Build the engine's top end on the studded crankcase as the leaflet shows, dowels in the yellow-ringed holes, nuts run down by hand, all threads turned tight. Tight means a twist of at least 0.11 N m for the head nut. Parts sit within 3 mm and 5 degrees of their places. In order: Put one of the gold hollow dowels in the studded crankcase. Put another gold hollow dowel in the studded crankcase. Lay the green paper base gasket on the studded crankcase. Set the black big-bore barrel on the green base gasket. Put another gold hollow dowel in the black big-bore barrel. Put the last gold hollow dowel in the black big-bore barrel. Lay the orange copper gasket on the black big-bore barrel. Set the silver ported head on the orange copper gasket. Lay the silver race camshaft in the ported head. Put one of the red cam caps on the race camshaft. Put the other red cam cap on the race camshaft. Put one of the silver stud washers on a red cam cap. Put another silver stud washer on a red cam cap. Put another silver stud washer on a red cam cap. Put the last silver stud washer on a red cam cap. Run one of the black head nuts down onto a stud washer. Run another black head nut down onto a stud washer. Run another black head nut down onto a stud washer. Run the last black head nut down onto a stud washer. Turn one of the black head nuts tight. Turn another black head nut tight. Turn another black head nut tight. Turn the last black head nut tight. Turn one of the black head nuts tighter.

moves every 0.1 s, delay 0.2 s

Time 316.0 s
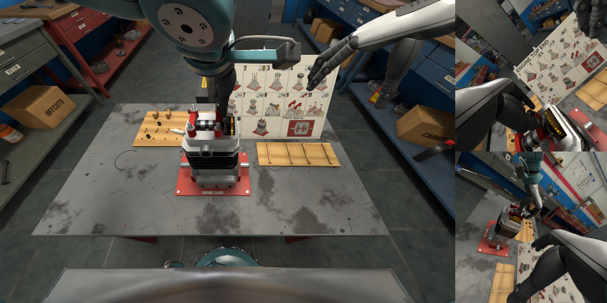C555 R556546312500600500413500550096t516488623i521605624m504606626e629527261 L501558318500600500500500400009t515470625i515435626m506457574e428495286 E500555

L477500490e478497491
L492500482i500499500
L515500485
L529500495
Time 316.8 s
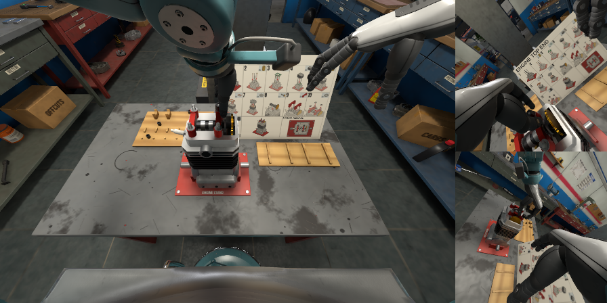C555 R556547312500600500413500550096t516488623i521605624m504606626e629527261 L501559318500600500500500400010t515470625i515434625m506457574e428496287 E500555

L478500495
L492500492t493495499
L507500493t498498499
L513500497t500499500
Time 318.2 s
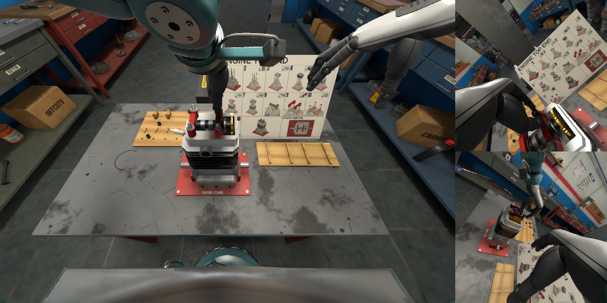C555 R556547312500600500413500550096t516488623i521605624m504606626e629527261 L497558320500600500499500400009t515471624i515436626m506457574e425496286 E500555

L499501500500526500500
L500500500500526500500e478513500
L500500500500516500500
L500500500
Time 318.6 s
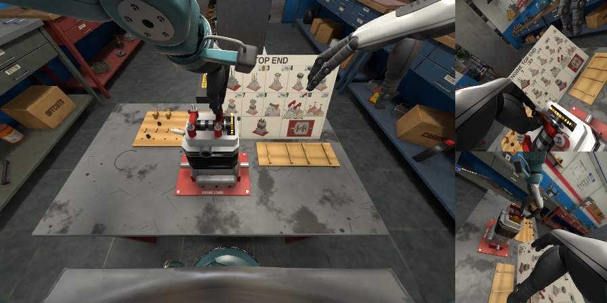C555 R556546312500600500413500550096t516488623i521605624m504606626e629527261 L497559320500600500465500406009t515471624i515436626m506457574e416501286 E500555

hold
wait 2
Lt500495500i501505500
hold
Li500505500
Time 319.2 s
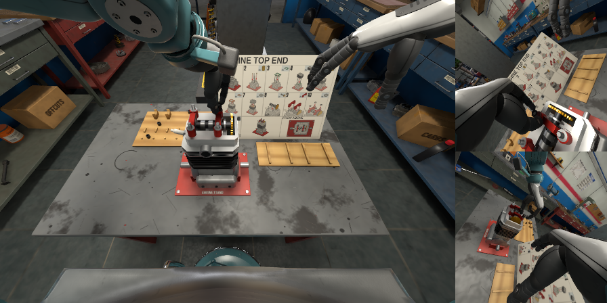C555 R556547312500600500413500550096t516488623i521605624m504606626e629527261 L497559320500600500461500408009t515471624i515436626m506457574e415502286 E500555

Lt500495500i500506500
Lt500494498i500507498
Lt501481493i503519492m500500497
Lt503469485i506530483
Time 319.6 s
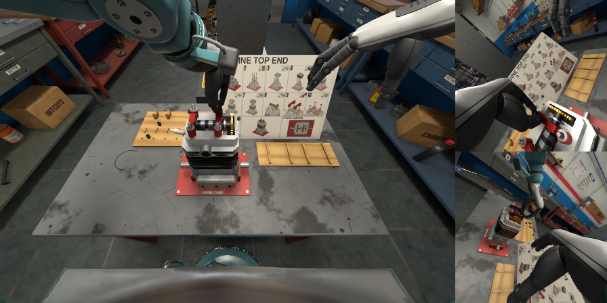C555 R556547312500600500413500550096t516488623i521605624m504606626e629527261 L497559320500600500461500408003t515467625i516441626m506457574e415502286 E500555

Lt504466483i507532481m500500497
Lt504466483i507533482m500500497
Lm500500497
Lm500500497
Lm500500497
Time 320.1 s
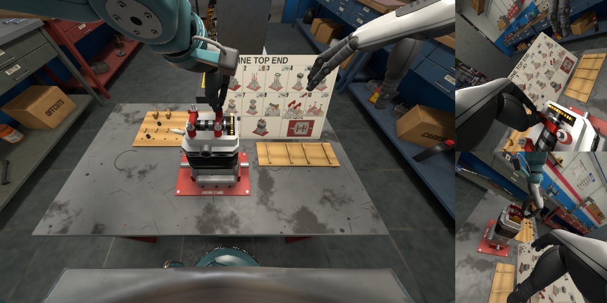C555 R556547312500600500413500550096t516488623i521605624m504606626e629527261 L497559320500600500461500408000t515464624i516442625m506456570e415502286 E500555

hold
Lm500500497
hold
L500500500500504500500m500500497
L500500500500509500500
L500500500500513500500
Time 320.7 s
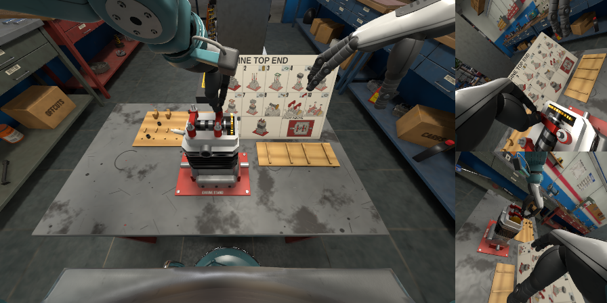C555 R556547312500600500413500550096t516488623i521605624m504606626e629527261 L497559320500600500461500408000t515464624i516442625m506456566e415502286 E500555

L501499501500515500500m500499498
L501499501499515500500
L501500500499514500500
L501500500500514500500e494506500
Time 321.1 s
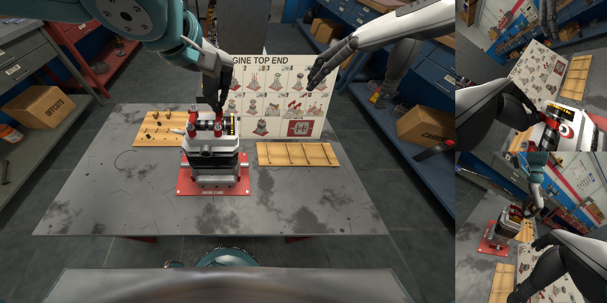C555 R556546312500600500413500550096t516488623i521605624m504606626e629527261 L497559320500600500443500418001t517465624i516442625m506456563e410506287 E500555

L501499500500515500500
L501499500500515499500
L501500500500515499500
L501500500500515500500
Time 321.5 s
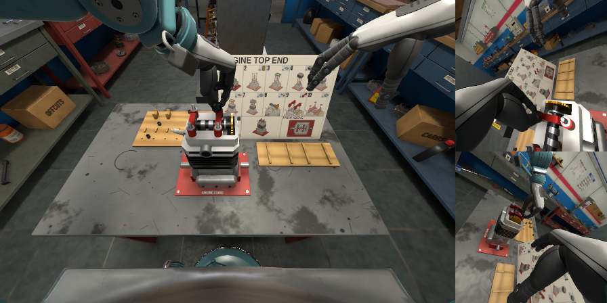C555 R556546312500600500413500550096t516488623i521605624m504606626e629527261 L497559320500600500429500430001t518465624i516442625m506455563e408508287 E500555

L502500500500515500500t500467484
L502500500500515500500
L502499499499514500500
L502500499499514500500
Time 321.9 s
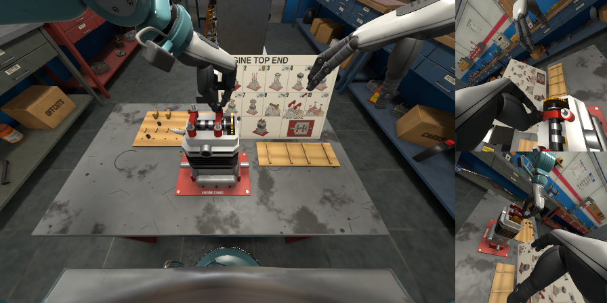C555 R556546312500600500413500550096t516488623i521605624m504606626e629527261 L497559320500600500414500450001t519465624i516443625m506455563e406514289 E500555

L502500499500515500500t498467483e502508504
L502500499500512500500
L502500499500506500500
hold
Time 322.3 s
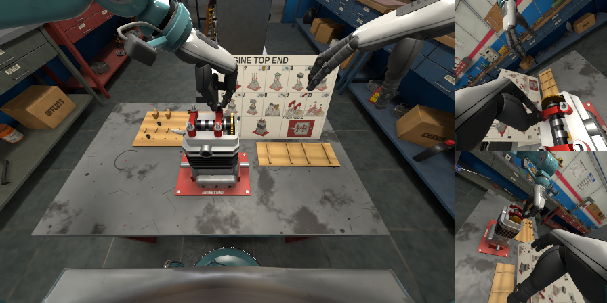C555 R556546312500600500413500550096t516488623i521605624m504606626e629527261 L497558320500600500405500468001t519465624i516443625m506455563e407517290 E500555

hold
L502500499499507500500
L502499499499513500500t497467483i507533481
L502499499500515500500
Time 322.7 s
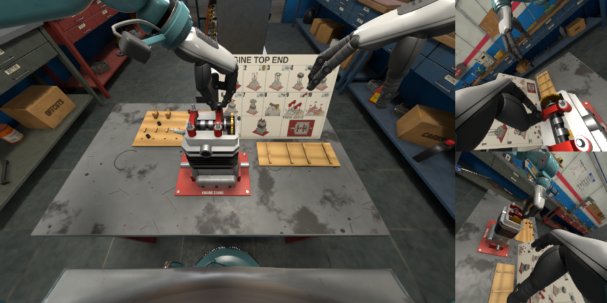C555 R556546312500600500413500550096t516488623i521605624m504606626e629527261 L497558320500600500404500472001t519465624i516443625m506455563e407519291 E500555

L502500499500515500500
L502500499500510500500t496467483
hold
hold
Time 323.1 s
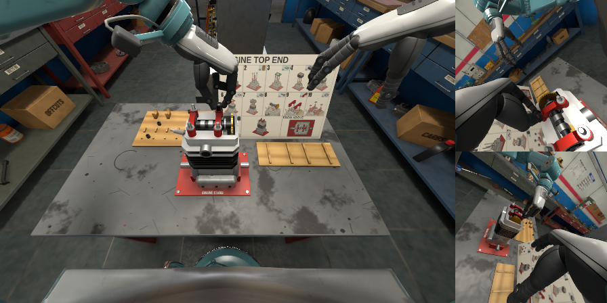C555 R556546312500600500413500550096t516488623i521605624m504606626e629527261 L497558320501600500400501492001t519465624i516443625m506455563e408522293 E500555

L501500500500500500500
Lt495467484
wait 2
Lt496471487i506529484
Lt497487496i502513495
Lt500501500i500499500
hold
Lt500501500i500498500
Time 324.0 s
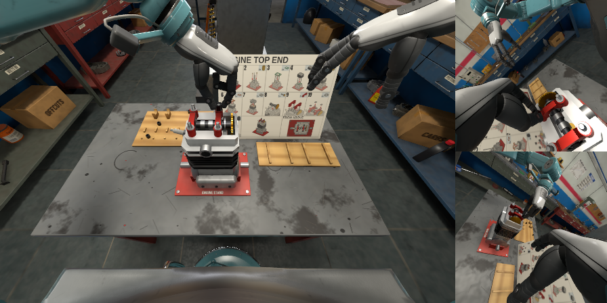C555 R556546312500600500413500550096t516488623i521605624m504606626e629527261 L497558320501600500400501493002t520466624i516443625m506455563e408522293 E500555

Lt499501500i500498500
Lt499503500i500495500m500500501
Lt496505499i499494500m500500502
Lt495504499m500501507
Lt496502500m500501505
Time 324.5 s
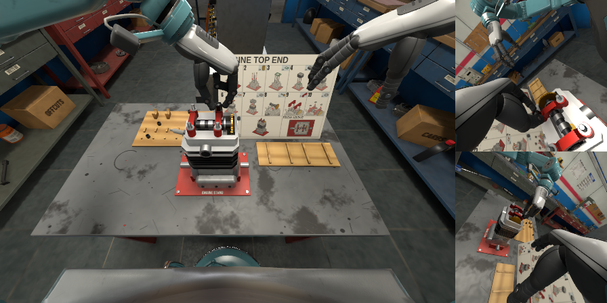C555 R556546312500600500413500550096t516488623i521605624m504606626e629527261 L497558320501600500400501494008t520470625i516438625m506455563e408522293 E500555

Lm500501507
Lm500500505
Lt500499500m500500505
Lm500500502
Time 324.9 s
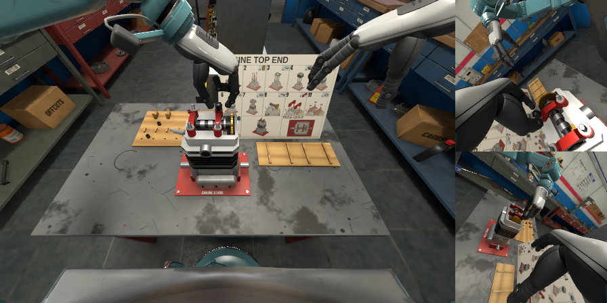C555 R556546312500600500413500550096t516488623i521605624m504606626e629527261 L497558320501600500400501494012t515473624i515434625m507456569e408522293 E500555

Lm500500502
L500495500
L500488499
L496486501500499501500
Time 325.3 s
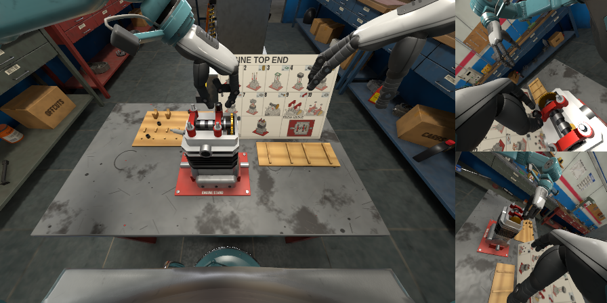C555 R556546312500600500413500550096t516488623i521605624m504606626e629527261 L497558320501600500400501494011t515472624i515434625m507457573e408522293 E500555

L490489504500497501500
L479493509500493500500
L467496514500489500500
L462508516500488500500e474505485
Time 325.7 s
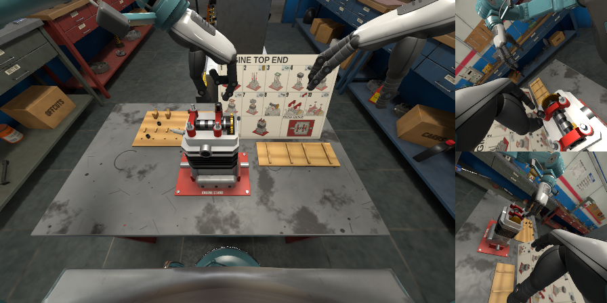C555 R556546312500600500413500550096t516488623i521605624m504606626e629527261 L495553320500600500400500492011t515472624i515434625m507457574e408520292 E500555

L462523516500488500500e473510484
L463532516499489500500
L464534516500489500500
L465535515500489500500
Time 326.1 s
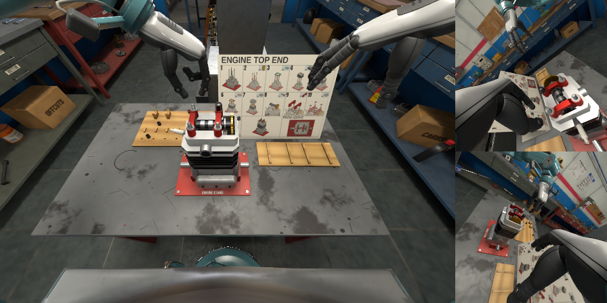C555 R556546312500600500413500550096t516488623i521605624m504606626e629527261 L480557327500600500403500475011t515472624i515434625m507457574e397523286 E500555

L465535514500488500500
L465535515500488501500
L465534515500489501500
L465534515500489500500e486511485
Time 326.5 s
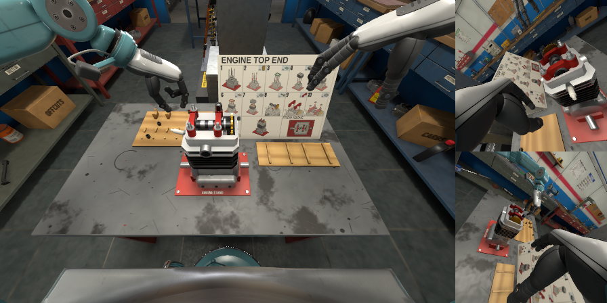C555 R556546312500600500413500550096t516488623i521605624m504606626e629527261 L465572333501600499409500459011t515472624i515434625m507457574e388531279 E500555

L464535515501489500500
L464534515501489500500
L465535515500489500500
L465534515500489500500
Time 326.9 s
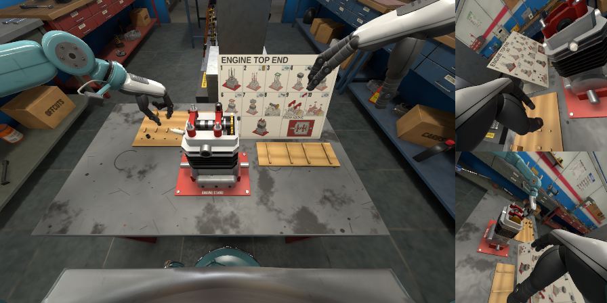C555 R556546312500600500413500550096t516488623i521605624m504606626e629527261 L447589341500600500418500442011t515472624i515434625m507457574e381539272 E500555

L465534515500488501500
L465534515500488501500
L466533514500489500500
L470529512501491500500e500507500
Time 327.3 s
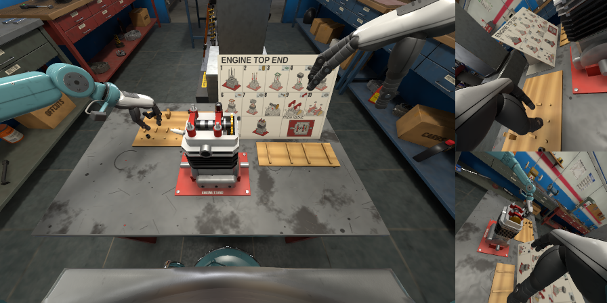C555 R556546312500600500413500550096t516488623i521605624m504606626e629527261 L434602346500600499428500431011t515472624i515434625m507457574e380543270 E500555

L477523510501493501500
L487513506501495501500
L495505502500498500500
hold
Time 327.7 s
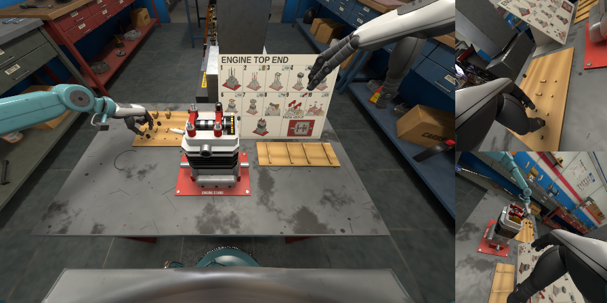C555 R556546312500600500413500550096t516488623i521605624m504606626e629527261 L420615352500600500439500421011t515472624i515434625m507457574e380547270 E500555

hold
hold
L499507500t500501500i500499500
L498513500
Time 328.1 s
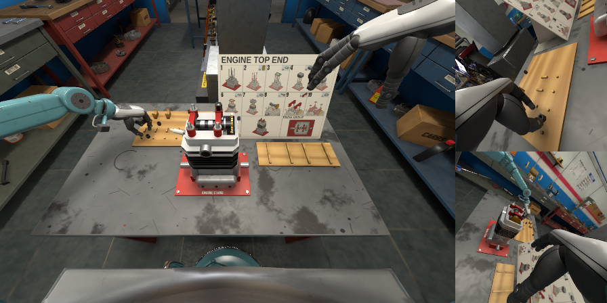C555 R556546312500600500413500550096t516488623i521605624m504606626e629527261 L420616352500600500440500420011t515472624i515434625m507457574e380547270 E500555

L499515500500499500500
L500512500
L500507500
hold
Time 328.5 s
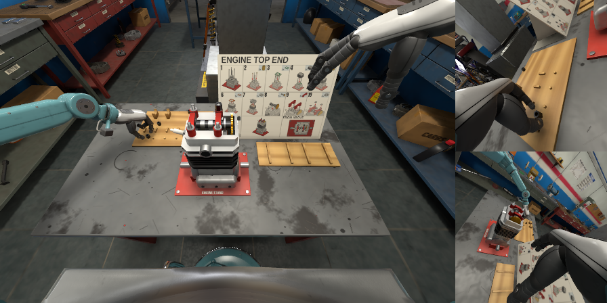C555 R556546312500600500413500550096t516488623i521605624m504606626e629527261 L419621352500600500440500420013t515473624i515433625m507457574e380549270 E500555

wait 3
Lt500495500i500505500
hold
Li500505500
Lt500496500i501505500
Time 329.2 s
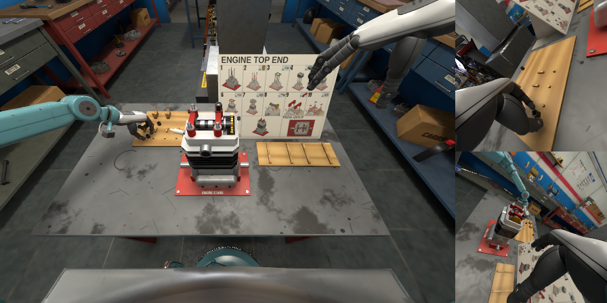C555 R556546312500600500413500550096t516488623i521605624m504606626e629527261 L419622352500600500440500420010t515471624i515435625m507457574e381550271 E500555

Lt500496500i501505500
Li501505500
Lt500499500i500502500
L500501500t500496498i500505498m500500499
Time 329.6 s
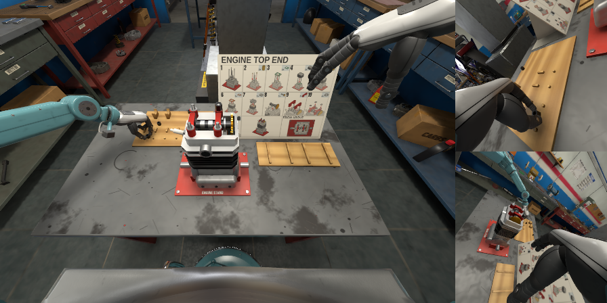C555 R556546312500600500413500550096t516488623i521605624m504606626e629527261 L419622352500600500440500420003t516467625i516441626m507457574e381550271 E500555

Lt500492497i501509497m500500497
Lt501490496i502510496
Lt501490497m500500497
Lm500500497
Lm500500497
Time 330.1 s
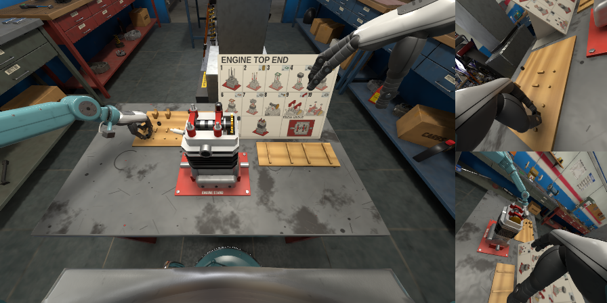C555 R556546312500600500413500550096t516488623i521605624m504606626e629527261 L419622352500600500440500420002t515466624i516442625m507456572e381550271 E500555

Lm500500497
hold
L500496500t501490497m500500497
L501489500
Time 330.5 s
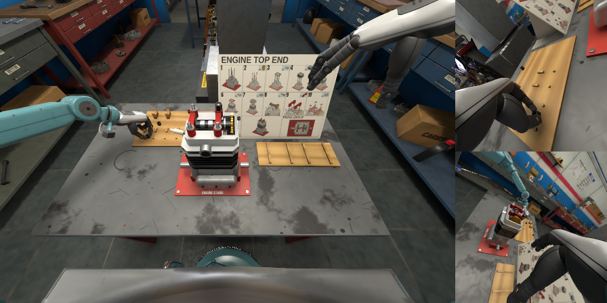C555 R556546312500600500413500550096t516488623i521605624m504606626e629527261 L419622352500600500440500420002t515466624i516442625m507456568e381550271 E500555

L505482496500501500500
L514477490500503500500m500500497
L522472484500504500500
L527466480500505500500
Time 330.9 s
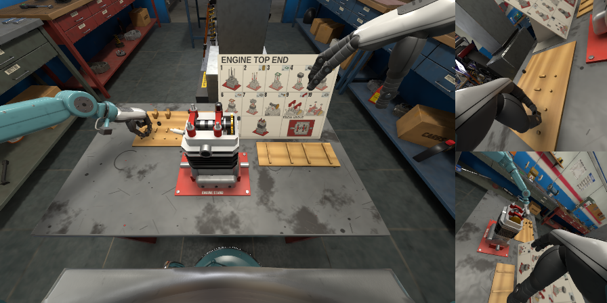C555 R556546312500600500413500550096t516488623i521605624m504606626e629527261 L422615350500600500439500421002t515466624i516442625m507456565e379547269 E500555

L529464478500505500500m500499498
L530463477500506500500e496484494
L530464477499506500500
L530464477499506500500
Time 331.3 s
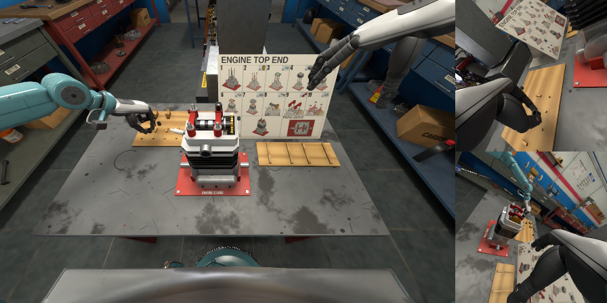C555 R556546312500600500413500550096t516488623i521605624m504606626e629527261 L433602342500600501434500425002t515466624i516442625m507456563e377543266 E500555

L530463478500505500500
L530463478500505500500
L531464477499506499500
L531464477499506499500
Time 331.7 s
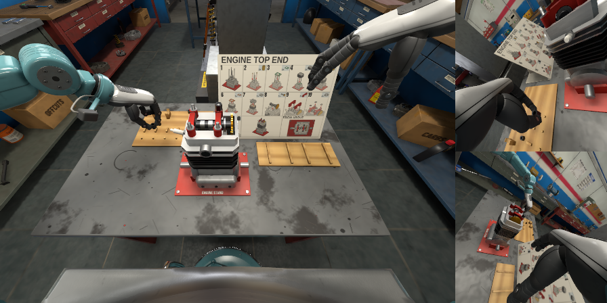C555 R556546312500600500413500550096t516488623i521605624m504606626e629527261 L446586333499600501428500431002t515466624i516442625m507455562e377537265 E500555

L530464477499506500500e507482508
L530463478500506500500e509479509
L530464477500506500500e512479511
L531466476499506500500e514480512
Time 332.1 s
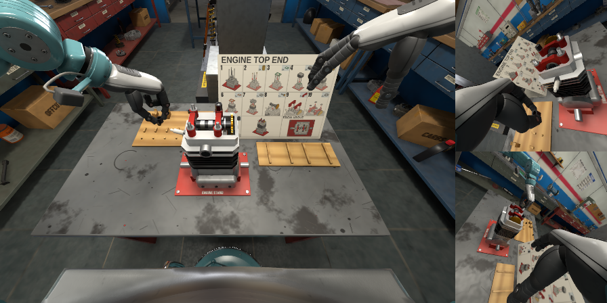C555 R556546312500600500413500550096t516488623i521605624m504606626e629527261 L461568321500600501421500438002t515466624i516442625m507455562e380528269 E500555

L533471475499506500500e515481513
L535477474500506499500e518480513
L532485476500506499500t502490497i501509497
L526492481500505500500
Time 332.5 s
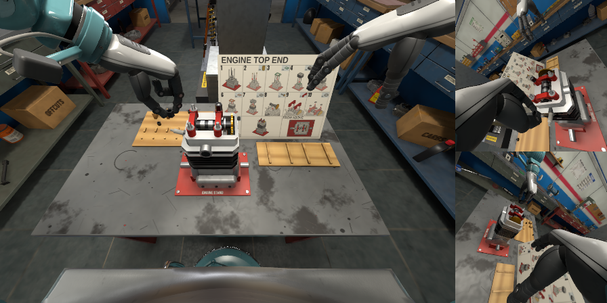C555 R556546312500600500413500550096t516488623i521605624m504606626e629527261 L473557312500600500417500444002t515466624i516442625m507455562e385522273 E500555

L517498488499503500500
L507500495
L501500499
hold
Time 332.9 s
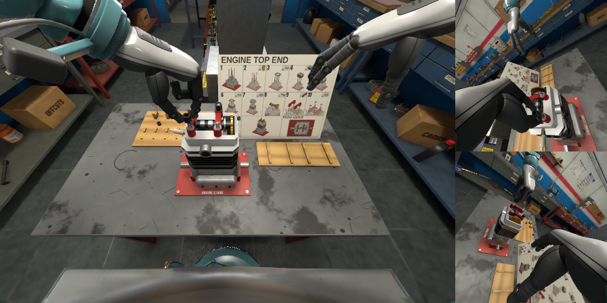C555 R556546312500600500413500550096t516488623i521605624m504606626e629527261 L483554305499600500414500450002t516466624i516442625m507455562e391516278 E500555

hold
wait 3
L500502501
L499504501
L499504501
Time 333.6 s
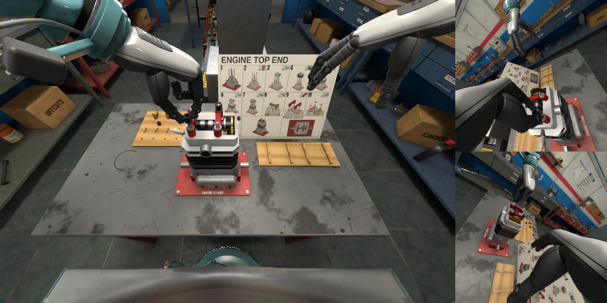C555 R556546312500600500413500550096t516488623i521605624m504606626e629527261 L483554305500600500414500450002t516466624i516442625m507455562e391517278 E500555

L500504500
L500504500
L500504500
L500503500
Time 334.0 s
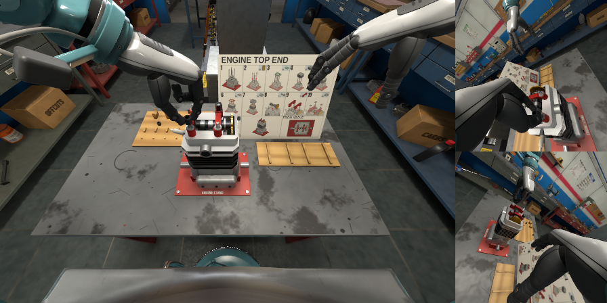C555 R556546312500600500413500550096t516488623i521605624m504606626e629527261 L483556305500600500414500450002t516466624i516442625m507455562e391517278 E500555

L500503500500503500500
L500502500500520500500
L501501500500539500500
L501502500500547500500
